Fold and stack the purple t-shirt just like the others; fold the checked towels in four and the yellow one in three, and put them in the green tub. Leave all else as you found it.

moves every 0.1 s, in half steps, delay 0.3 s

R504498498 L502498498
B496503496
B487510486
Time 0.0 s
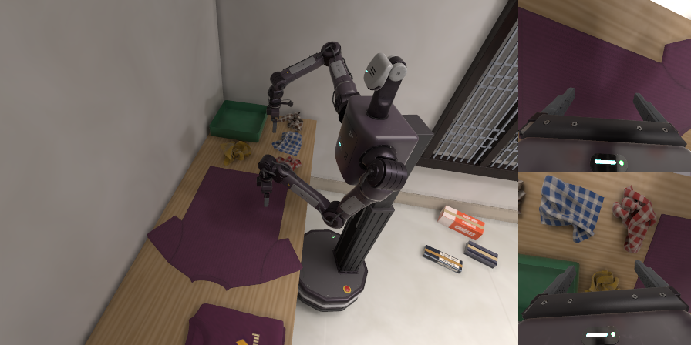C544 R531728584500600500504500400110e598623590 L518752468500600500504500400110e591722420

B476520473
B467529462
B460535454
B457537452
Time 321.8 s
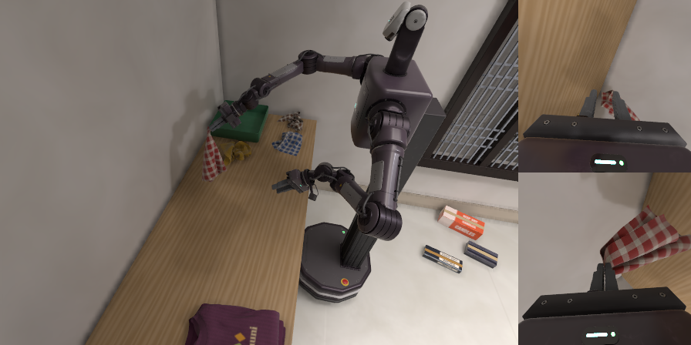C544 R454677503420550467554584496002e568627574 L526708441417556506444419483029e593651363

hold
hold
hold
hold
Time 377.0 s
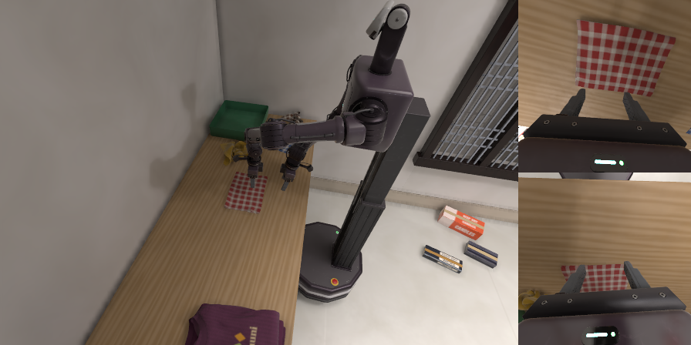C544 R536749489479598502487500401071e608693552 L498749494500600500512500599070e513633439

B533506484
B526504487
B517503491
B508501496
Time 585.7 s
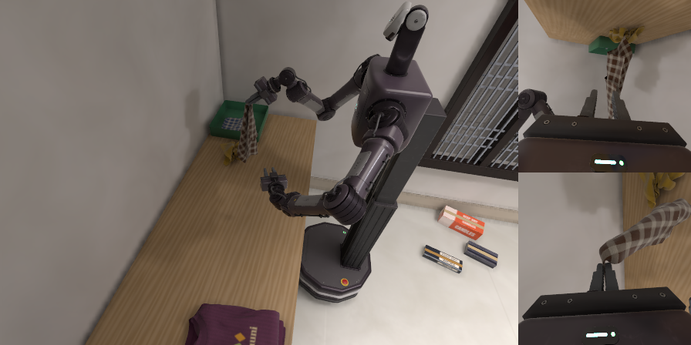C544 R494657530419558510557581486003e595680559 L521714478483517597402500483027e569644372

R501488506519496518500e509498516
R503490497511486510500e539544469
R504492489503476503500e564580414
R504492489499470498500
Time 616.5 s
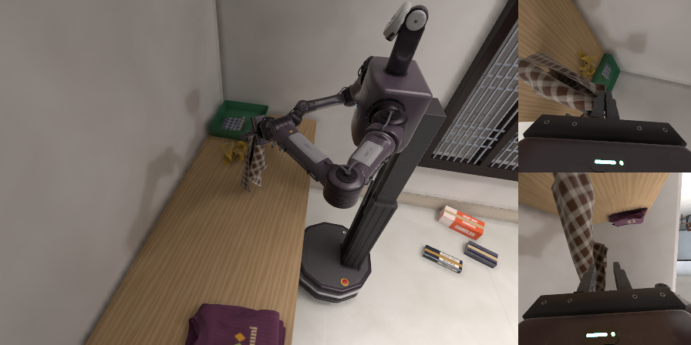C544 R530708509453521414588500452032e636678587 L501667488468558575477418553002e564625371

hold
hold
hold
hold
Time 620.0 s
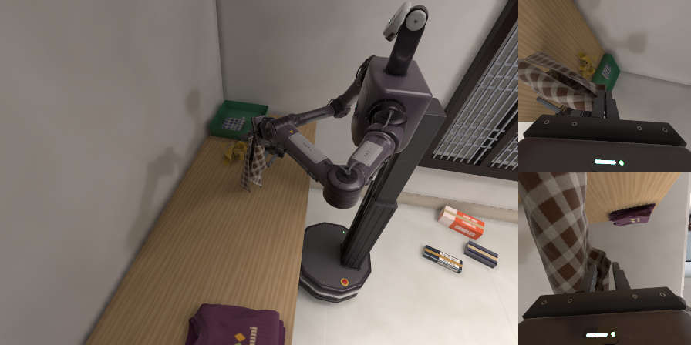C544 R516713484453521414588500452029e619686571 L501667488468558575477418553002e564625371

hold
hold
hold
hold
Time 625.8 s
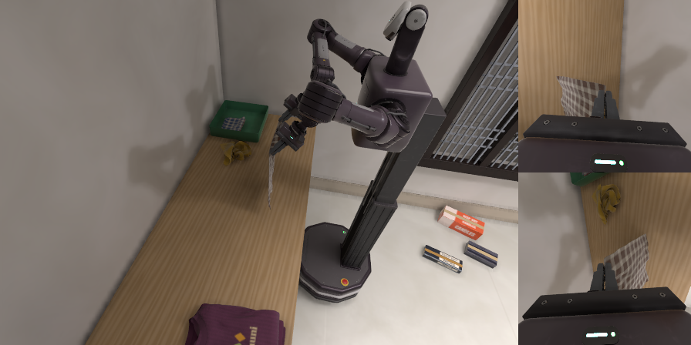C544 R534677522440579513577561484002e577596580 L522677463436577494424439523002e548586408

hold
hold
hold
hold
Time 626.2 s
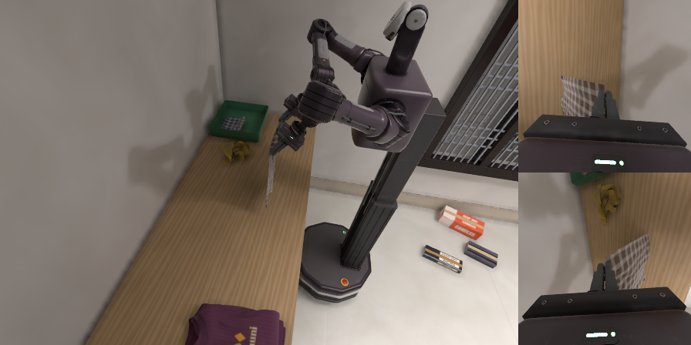C544 R534677522440579513577561484002e577596580 L522677463436577494424439523002e548586408

hold
hold
hold
hold
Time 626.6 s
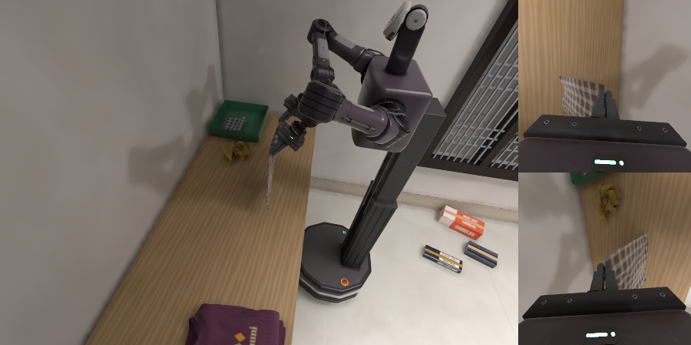C544 R534677522440579513577561484002e577596580 L522677463436577494424439523002e548586408

hold
hold
hold
hold
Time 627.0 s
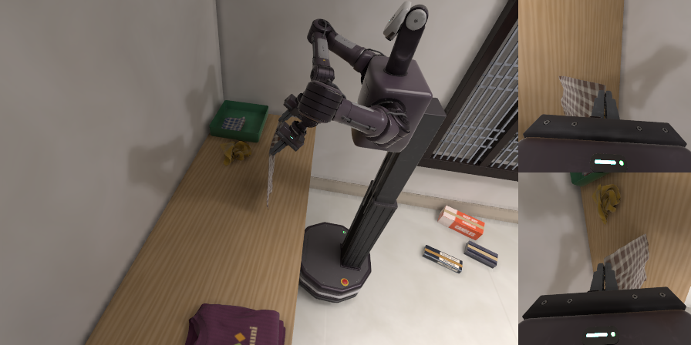C544 R534677522440579513577561484002e577596580 L522677463436577494424439523002e548586408

hold
R506502499e503498501 L506502499e502496504
R509506500e504492498 L510506498e502492508
R515512500500500500500e501490497 L515512495e501492511
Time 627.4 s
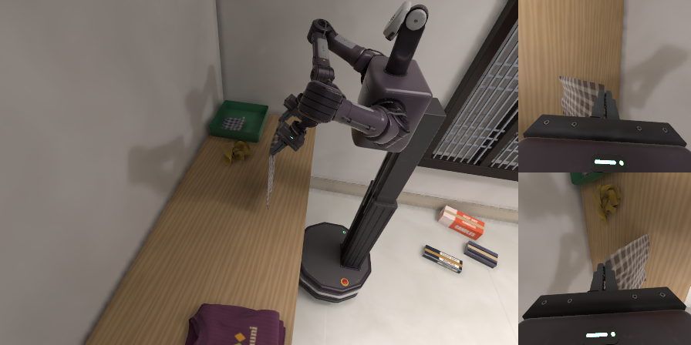C544 R534677522440579513577561484002e577596580 L522677463436577494424439523002e548586408

R518516501e500490496 L516516493499500498500e501492511
R517522503499500498500e499488494 L515522493e500490515
R512526503e498488492 L511526495501498497500e500490520
R510526502e494506496 L507526497e495500518
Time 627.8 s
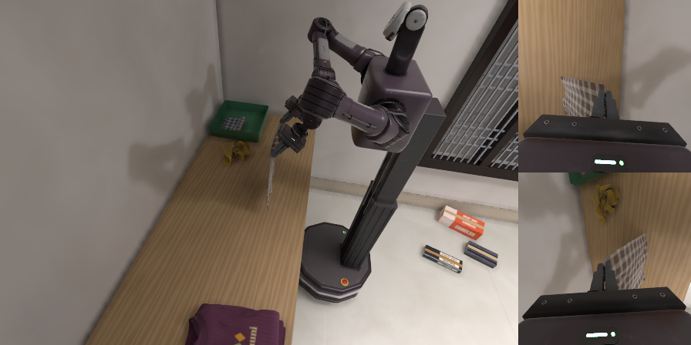C544 R536679522440579513577561484002e577594578 L524679462436577494424439524002e548583411

R505526502e493524503 L503526497e492512510
R493528503e493528508 L494526501
R482526504 L484526503
R475526507 L474526505
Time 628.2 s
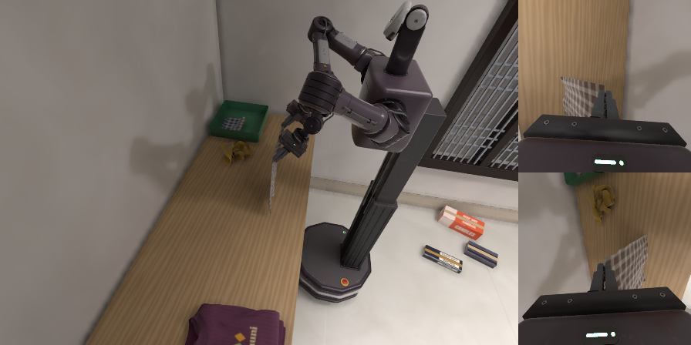C544 R538686522441580512578561483002e576595577 L525686461437578494423440523002e547583415

R470526507 L468526506
R464524508500500500500 L464524508e488532488
R462524509 L462524509e488534488
R458524510 L458524508
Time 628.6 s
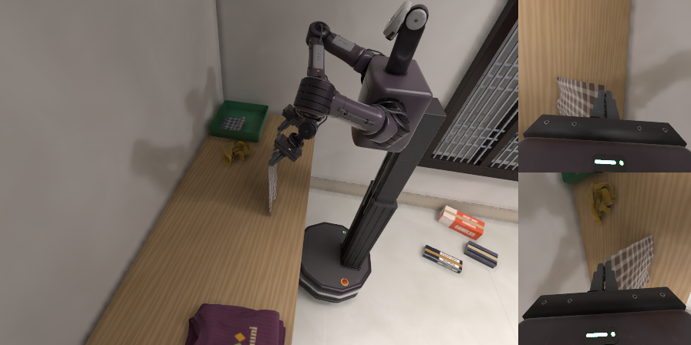C544 R532692523441580512578561483002e575600579 L519692462437578493423440523002e545588416

R454524510 L454524510e489536490
R452524511 L452526511e487550482
R452526511 L452526511e488552483
R452528511 L452528511e490552487
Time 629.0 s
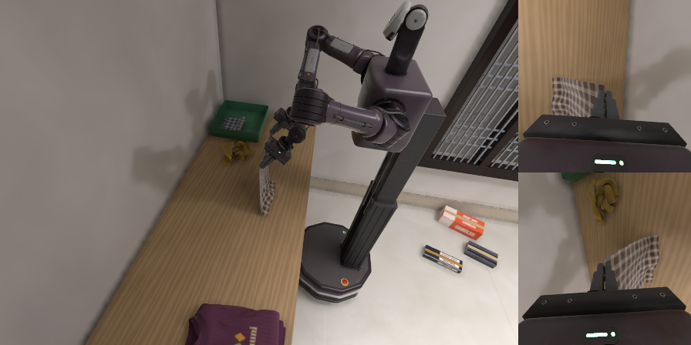C544 R522698526441580513578560483002e574604580 L509698464437578493423440523002e542595413

R454528510 L454528510e491544495
R454530510501500502500 L454530510501500502500e493534503
R454532510502500504500 L453530513500502504500e494536505
R454534510500500504500 L454534510500502504500e493546503
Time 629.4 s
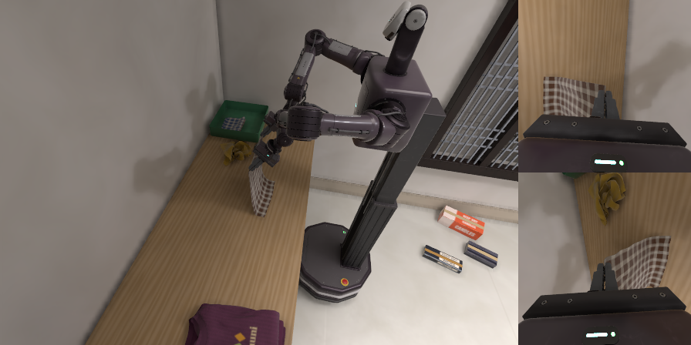C544 R510704528441580513578560483002e573608580 L497704467438578493423440523002e540606411

R454534510500500504500 L454536510502500504500
R454534510 L454534510502500504500
R456534509502500504500 L455532512
R457532511e484524474 L457532513502500504500
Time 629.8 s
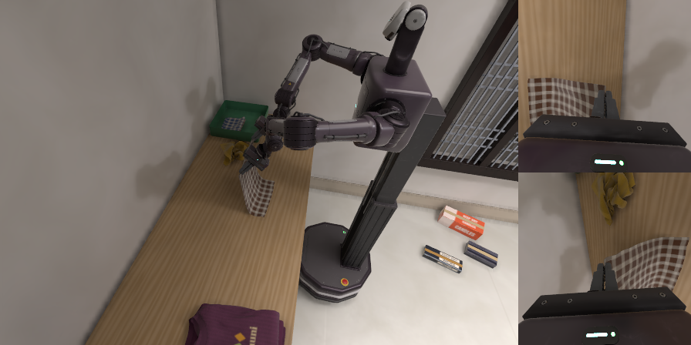C544 R499712530439578513576562484002e571614577 L486712469436576494425438523002e538614412

R457532511500500504500e489532481 L457532513502500504500e496540520
R458530508501498506500e494546487 L458530510501502506500e499540518
R459530508501500506500 L458530510502502508500e497534521
R460528509501500506500 L458528510502500508500e497530532
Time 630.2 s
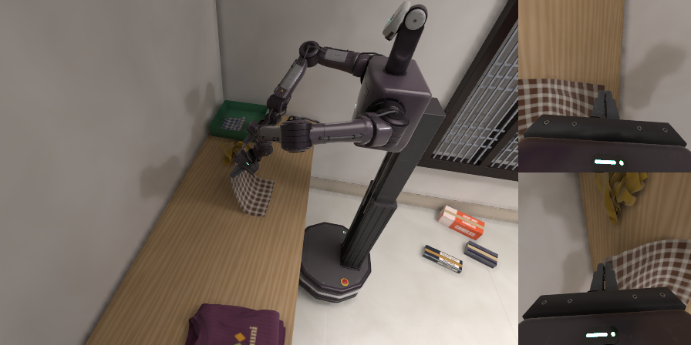C544 R488720533437577514575564484002e568620573 L476720471434575494426437523002e537620416

R460528509502500508500 L458526510502500505500e499530536
R460528509502500508500e495544474 L460526514502502505500e501538526
R459528508502500508500 L461526511502502508500e505548524
R461528507502500508500 L462528509502500508500
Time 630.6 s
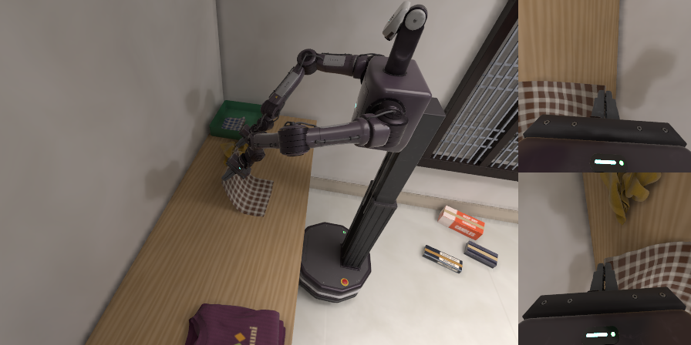C544 R478727535434574514572568485002e567627568 L466727473431572495429433523002e537627422

R461526507501500506500e497550464 L462528509502500508500
R462526509501500506500e502554466 L463526510503502507500
R465526510502500508500 L464524512503502507500
R471522509502500508500 L469520510501500506500e515546537
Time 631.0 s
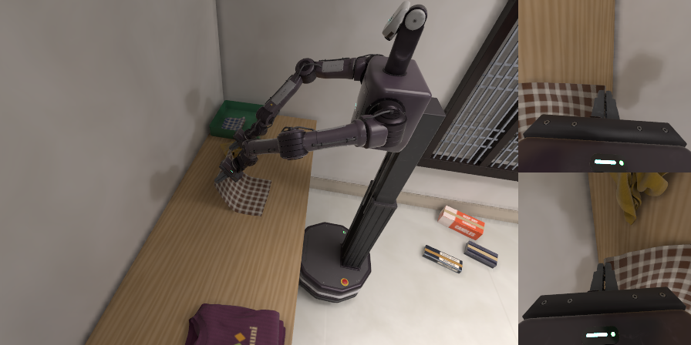C544 R469734537430570515569571486002e566636563 L456734475427568496433429523002e538636427

R477516506501500506500 L477516506501500506500e516544530
R484510503 L486510502
R494504501501500502500 L493504503
L498500501
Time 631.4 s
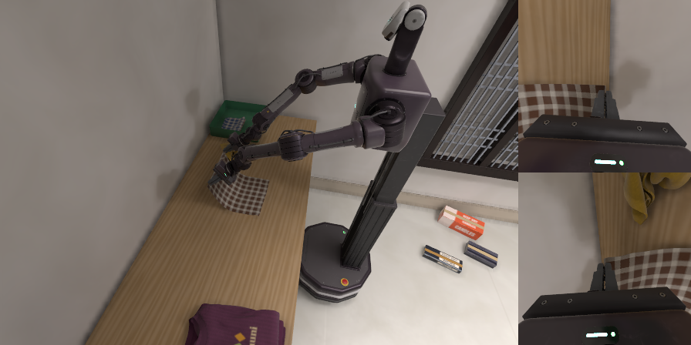C544 R461740539427566515565575486002e566645555 L448740477424565497437426522002e540644433

R503496501
hold
hold
L504496498501500502500
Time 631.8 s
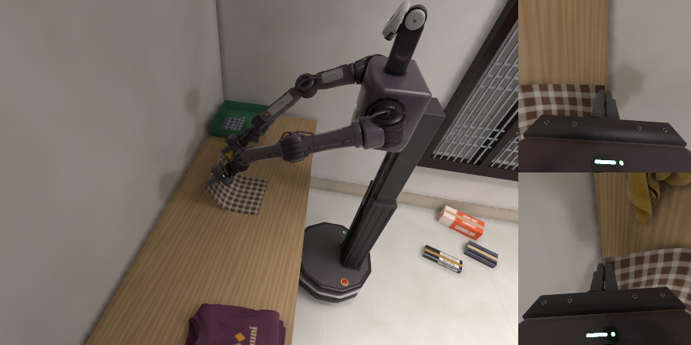C544 R459741539426566516565575487002e567647552 L447741477423564498437426522002e541645435

hold
hold
R506496499
hold
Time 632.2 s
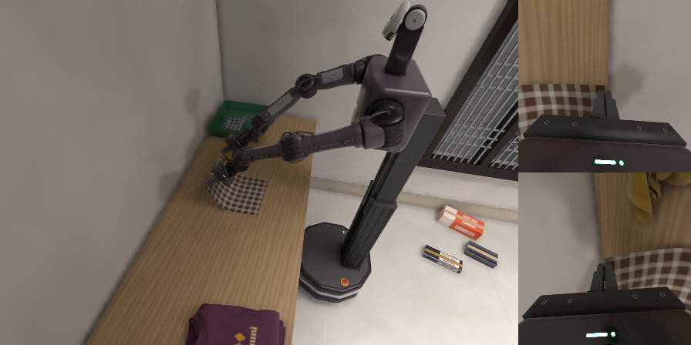C544 R459741539427566516565575487002e567647552 L447741477423564498437425522002e541645435

hold
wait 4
R511496499 L508498498499500498500
R519496498499500498500 L514498498
R529496496498500495500 L524496495498500496500
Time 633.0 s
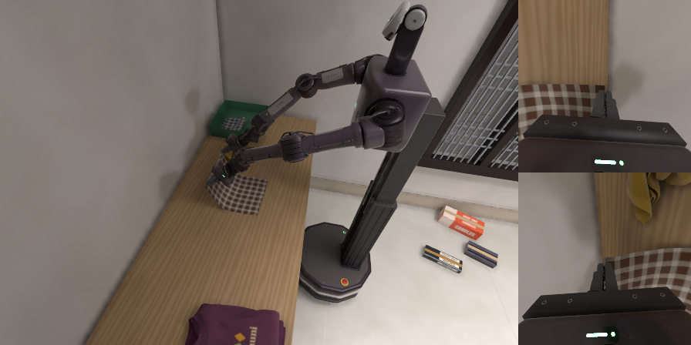C544 R459741539427566516565575486002e567647552 L447741477423564498437425522002e541645435

R538498491498500492500 L535496490498498492500
R545500488498500490500 L541498488499498489500
R550498488497500488500 L544498486497498488500
R551498487499500487500 L547500487497498488500
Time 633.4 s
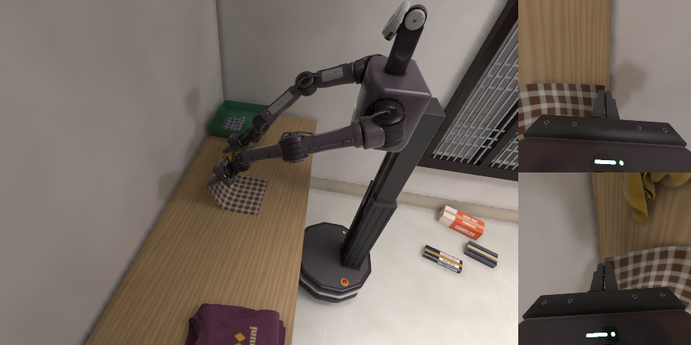C544 R463740538428568515567573486002e567644557 L450741477425566497435427522002e540643431

R550500488499500487500 L546500490497500488500
R548504489 L543504489498500492500
R546508490e502498510 L542508490e499496489
R543518489 L543518489
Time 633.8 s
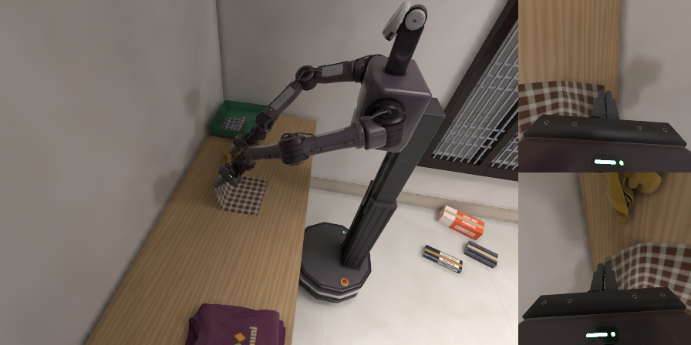C544 R474741535435575514573567485002e567640564 L460741474431572495429434523002e539640425

R540524491 L542524490
R541534492 L541534488
R540540491499500503500 L539540489501500502500
R539544489 L540544491
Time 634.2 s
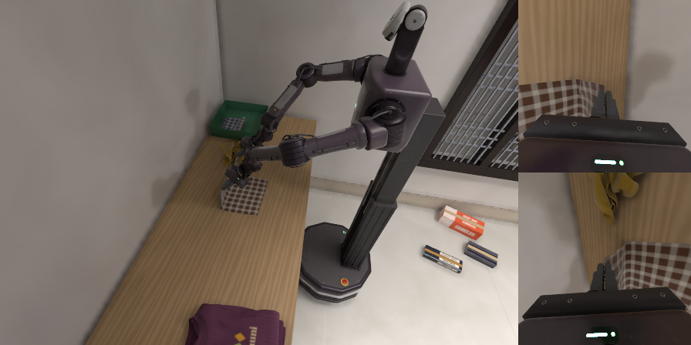C544 R483744532436576514574565484002e569641566 L469744472433574495427435523002e539640421

R540544491501500502500 L540544491501500502500
R538540491 L538540491499500503500
R536538492501500502500e513532494 L539538493499500503500
R535534495502500504500e514532498 L537534494501500502500e513530499
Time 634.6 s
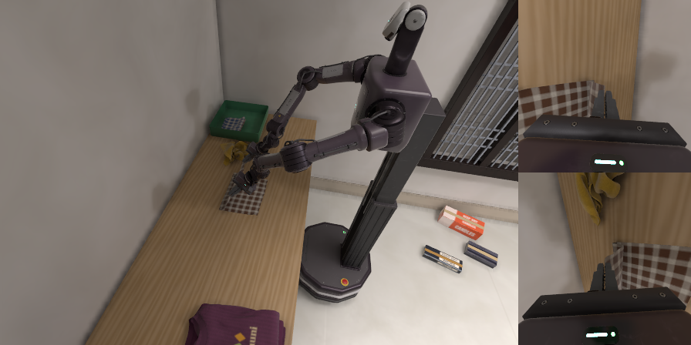C544 R491753530435575513573566484002e570647566 L477753469432573495428435523002e541646420

R535532495500500504500 L534530493502500504500e514528496
R536530492e514528496 L533528491
R534528493502500504500e516530497 L534530493502502504500
R535528495e515530495 L534530493e513526500
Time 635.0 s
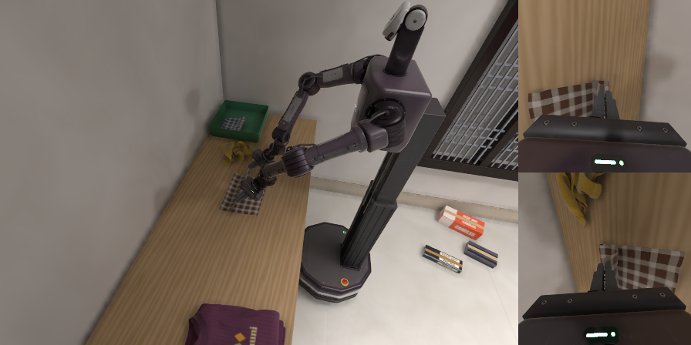C544 R499762529434574514572567485002e573653565 L485762468431572495429433523002e544651420

R532528494500500504500 L534528493499500503500e518530496
R532528492e514526492 L532526492500500504500
R532528492501498502500e517530494 L532526494502500504500
R531528495502500504500e516528493 L531526495502500504500e515526504
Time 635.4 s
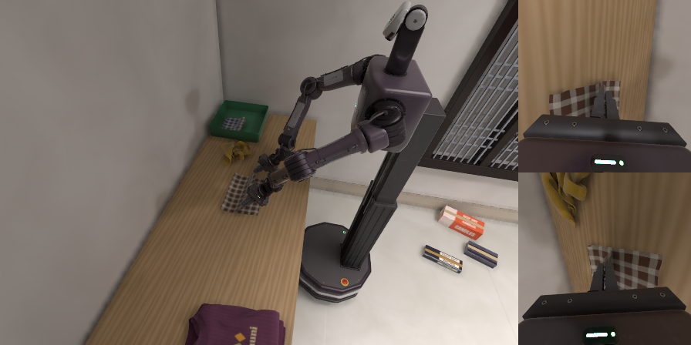C544 R506769527433572515571569485002e576658565 L492769466429571496431432523002e546656419

R531526495500500504500e518528492 L531526495e520530500
R528522494e519526493 L528524494499500503500
R523518498501500502500e515522493 L522518494
R517512499 L516512497501500502500
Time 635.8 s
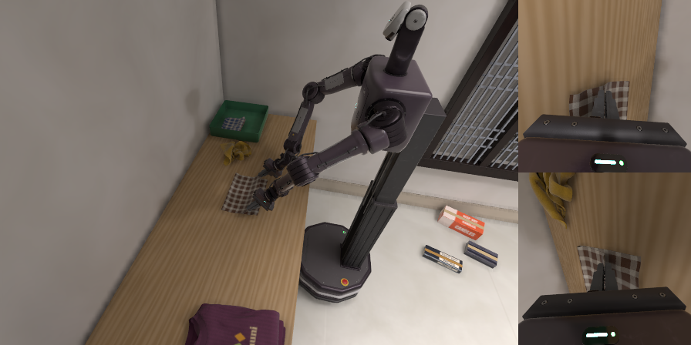C544 R513775525431571515569571485002e580665564 L499775465427569497432430522002e549662419

R510508498501500502500 L508506498
L506502499
L504500500
hold
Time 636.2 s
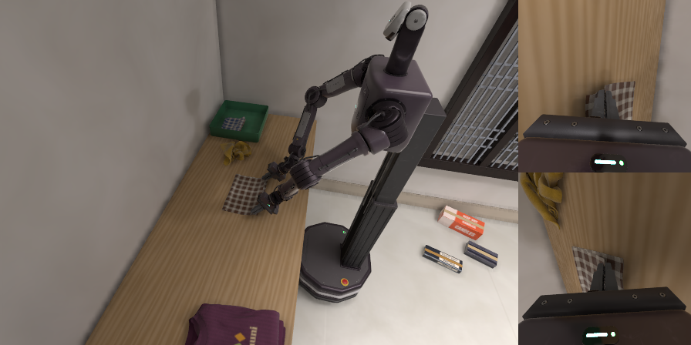C544 R517779525430570515568572486002e582668563 L502779464426568497433429522002e551664420

hold
R503498501
hold
R501498502 L500498500
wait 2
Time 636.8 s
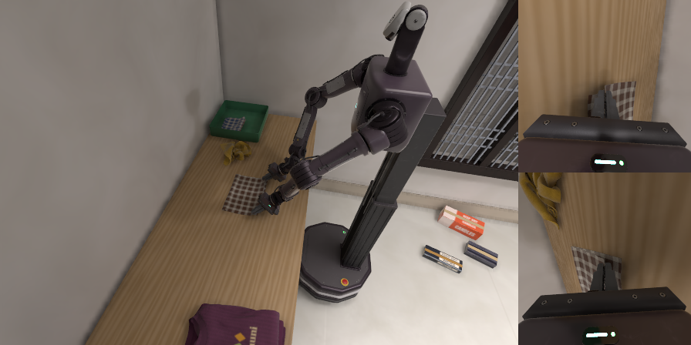C544 R517779525430570515568572486002e583668563 L503779464427568497433429522002e551664420

hold
R502500504 L501498502
R502500505 L502498505
R503498507 L503498507
R503498507500500500513 L503498507500500500513
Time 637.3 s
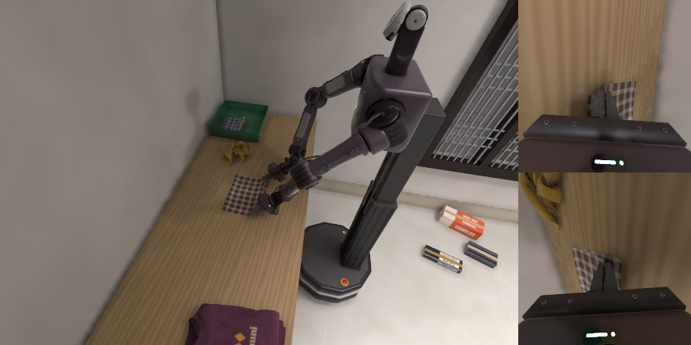C544 R517779525430570515568572486002e582668563 L502779464426568497433429522002e551664421

R504496505 L503496503
R503494501500500500522 L503494501500500500522
R502492499 L502492499
R502492499501500502524 L502492499501500502520
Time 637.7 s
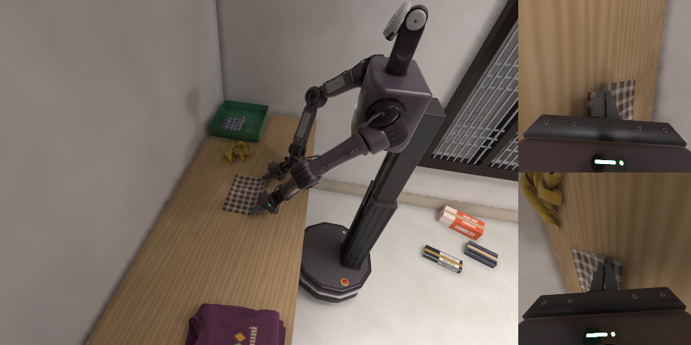C544 R517779526430570515568572486002e583667564 L503779465427568497433429522002e551664421

R503492501 L503492501
R504492500500500500525 L504492500
R504490500 L506490499
R507488501500500500517 L507488497
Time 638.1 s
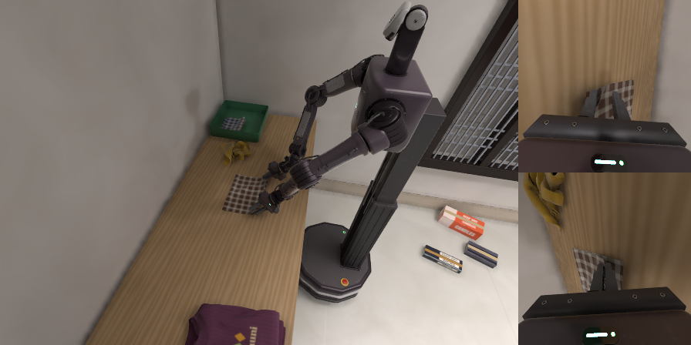C544 R518778526430569515568572486002e582667565 L503778465426567497434428522027e551664420

R512480503 L515480493
R519474502 L520474491500500500505
R522468499 L523468492
R524466500498500501506 L521464493498500501509
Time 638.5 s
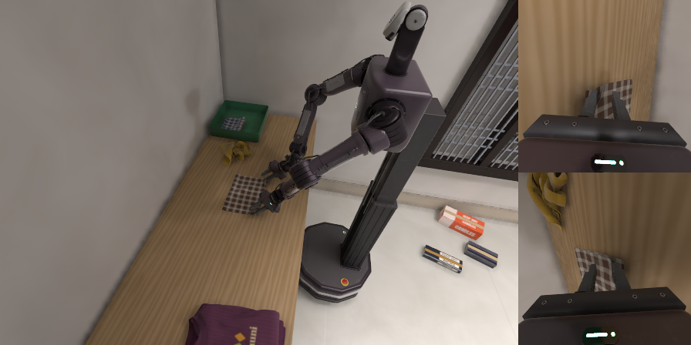C544 R519775527430570515568572486030e582665567 L505775465426567497434428522027e550662418

R527468496495506498500 L515466495496506495500
R529468496489514496503 L507466497493514490506
R533470491484518494500 L504466498492520486500
R534472487482522490503e525504530 L504466500489522485503e499468463
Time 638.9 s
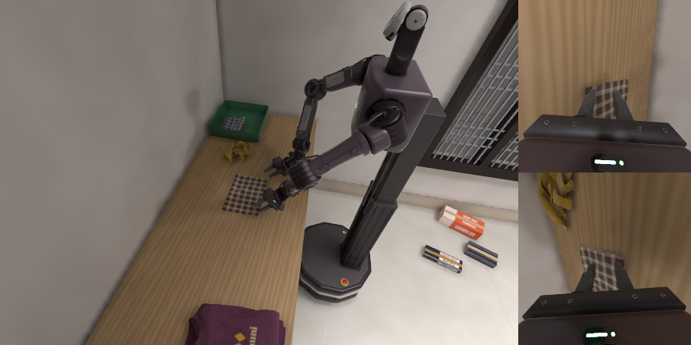C544 R524768526431570515568571483036e582661573 L509768463427569497433430525036e548656413

R535472484482524490500 L504466500489522485500e501472460
R536472482481524491504 L505466498491524484503e502472462
R537472481481522491500 L504466500490524483500
R537472479481522491503 L504468500488524483503
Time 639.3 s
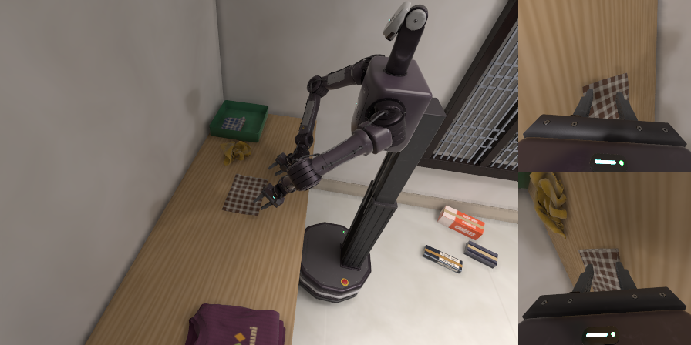C544 R531762523438577516568563463041e588662580 L509761463435576503431440541042e546649405

R536476477481522491500 L504470500488524483500
R533478476481522491503 L506472499488524483504
R532480474482524490500 L505476498489522485500
R531482472482524490503 L506480499489522485503
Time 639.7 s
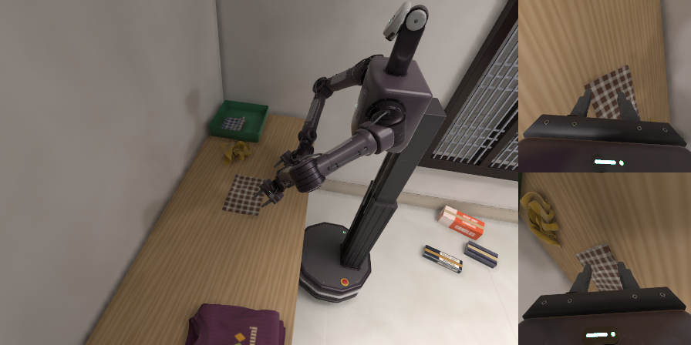C544 R539756519446583514564551443048e598667584 L510754463447584507434453558048e546642399

R528486474481522491500 L506486499488524483500
R524490476481522493503 L504490500488524483500
R521492475486524493500 L504494505491524484500
R519492474488524492500 L506498508492526486505
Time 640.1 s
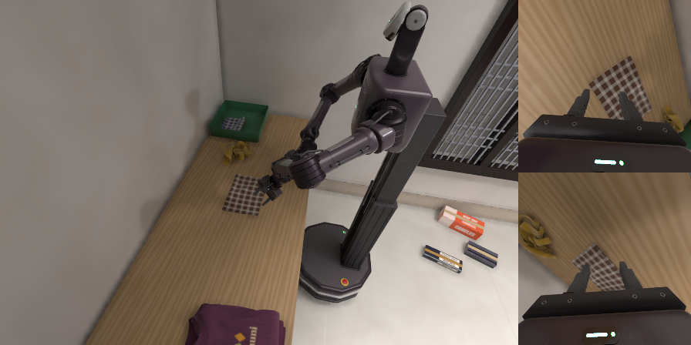C544 R545752513455589511555537426054e608675583 L511750462459591508441467573055e545636398

R518494472488524492500 L507500510492528488500
R519494469489526494504 L507498515492528488500e487488528
R516496468489526494500 L507498521491528489500e483486539
R514496467489524494500 L507498525491526489504
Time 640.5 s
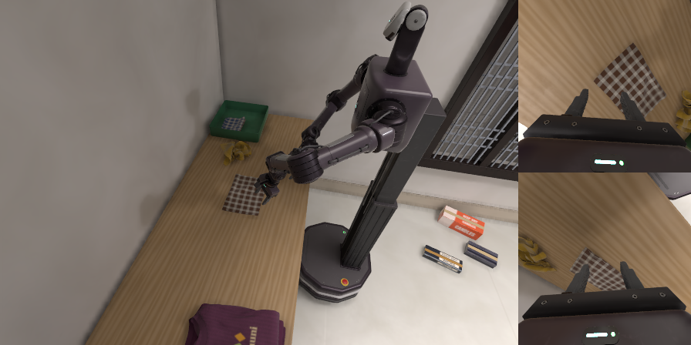C544 R549751507462592509542526413057e616683576 L512749464470595509454478586060e543634401

R515496465490524493500 L509498529492526488500
R513494461490524493505 L509498533492528488500
R511494457488526492500 L510498535492528488500
R509496458488526492500 L510498537492526488505
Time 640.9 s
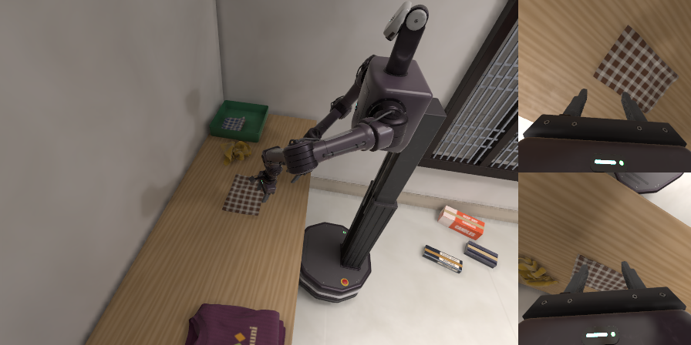C544 R552750499468594508525516405061e621688567 L513749469481598508472487595064e540631409

R509496456489524494500 L509498540492526488500
R507498457489524494503 L510498542492528488500
R504498461491522495500 L509498538492524488500
R502498466493518494500 L508498532493520490500
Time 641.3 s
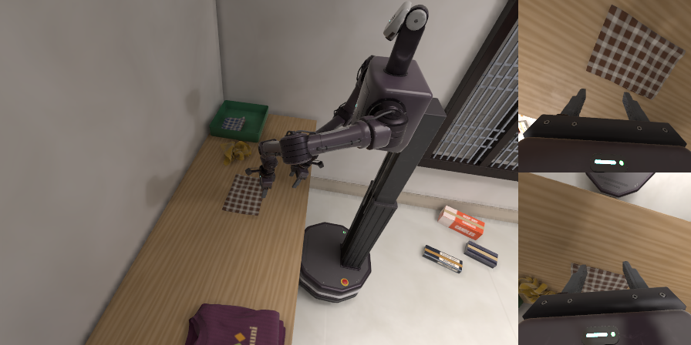C544 R554749490475597505507507400066e624692556 L515749477492600505491495599069e538631420

R503498477494512496500 L507500521496514495500
R502498486496508500500 L506500513497508497500
L502498505499504498500
R502500499
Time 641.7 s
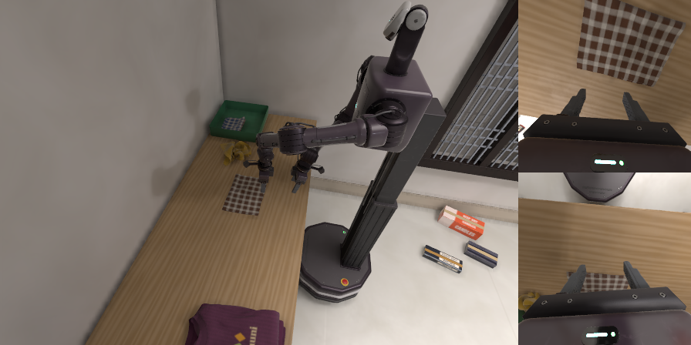C544 R554749482480598502493501400069e624694549 L516749484499600500507500600069e537632430

hold
hold
R502498499
B505501498
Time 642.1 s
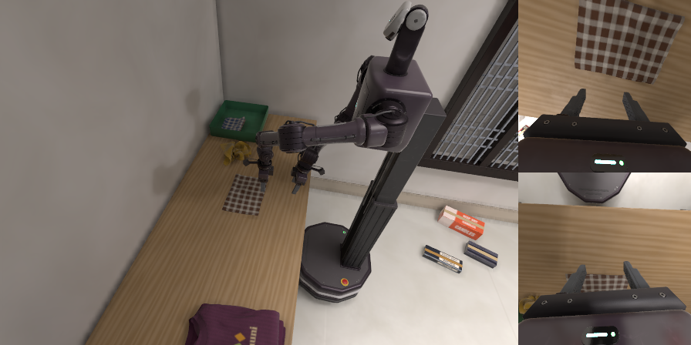C544 R554749482479598502491500400069e624693549 L516749485500600500509500600069e537632431

B514504494
B524506490
B533508486
B539509483
B543510482
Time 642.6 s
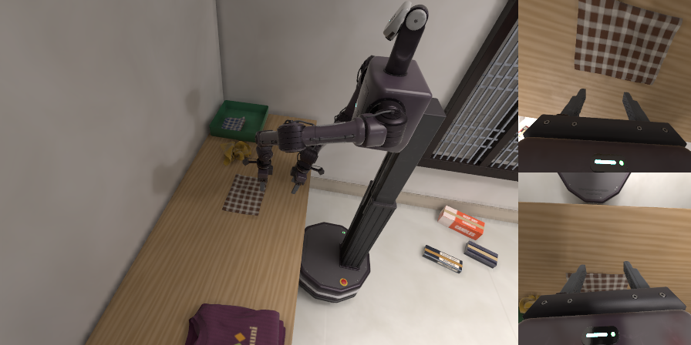C544 R551749482479598502490500400069e619693549 L513749486500600500510500599069e530632433

B544511481
R507496501500500500500 B543510481
B539509483
B533508486
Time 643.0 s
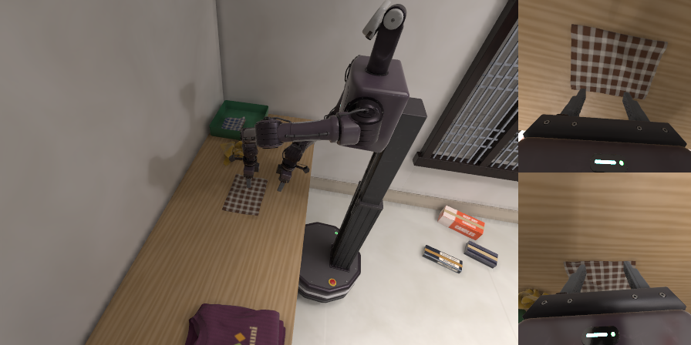C544 R532749487479598503485500401069e604693550 L494750493500600500515500599069e509632439

B526507488
B518504492
hold
hold
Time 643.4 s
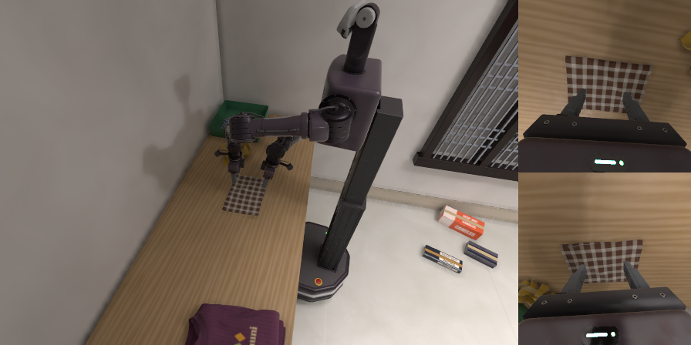C544 R515749492480598504480500402069e592694551 L478749500500600500520500598069e491632445

hold
hold
R498502501
hold
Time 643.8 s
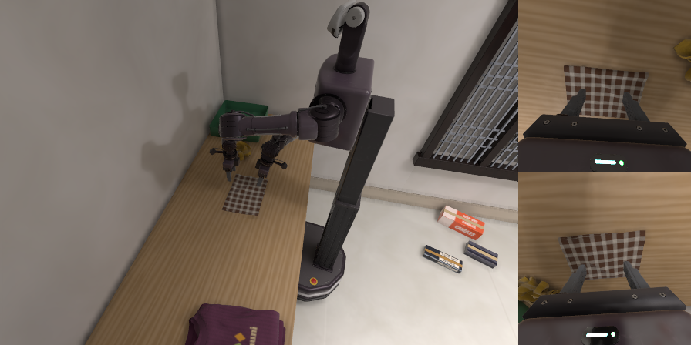C544 R513749493480598504479500402069e591694552 L475749502500600500521500598069e489632445

hold
hold
hold
hold
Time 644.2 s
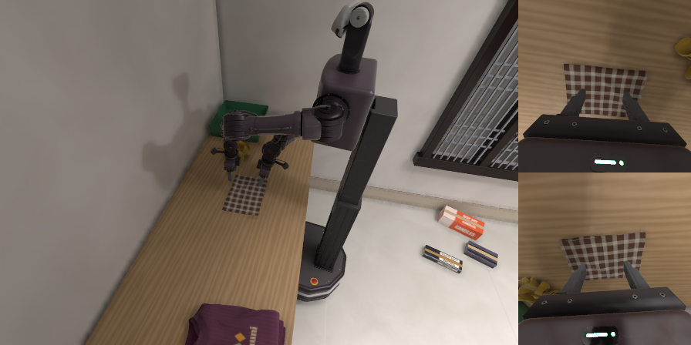C544 R513749494480598504479500402069e591694551 L475749502500600500521500598069e489632446

hold
R500506500e498508497 L502506499e500510504
R500522500e498522497 L500522500e500524504
R501538502e499536498 L503538501e500540504
